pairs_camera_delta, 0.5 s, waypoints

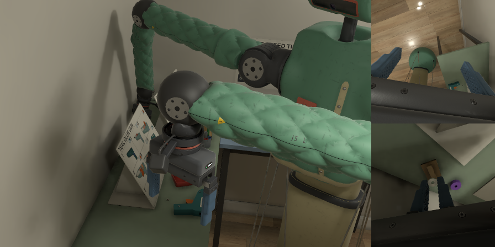R -241 26 2117, -20 92 35, 61 39 -69, 17. L -12 144 744, -5 89 46, -79 -32 53, 110. Base. Camera 1888, 5 -88 -46

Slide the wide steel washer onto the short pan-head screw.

R: position x=+28 y=-128 z=-67 rotation rx=-5.1 ry=-13.6 rz=-10.9 grip=-17 | L: position x=+0 y=+0 z=+0 rotation rx=-0.1 ry=+0.0 rz=+0.0 | base forward=+0 left=+0 turn_left=+0.0
